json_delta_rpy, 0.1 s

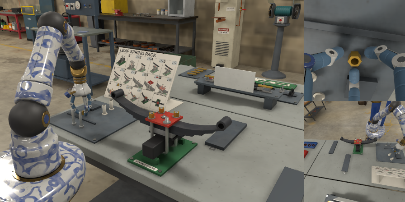R 473 289 887, 0 -1 -100, 36 93 -1, 38, tips 0 -27 147, 23 13 146, -23 13 146. Base. Camera -306 -750 1441, 73 57 -38, 61 -79 -2

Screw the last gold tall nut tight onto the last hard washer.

{"arm": {"grip": 0.20}}
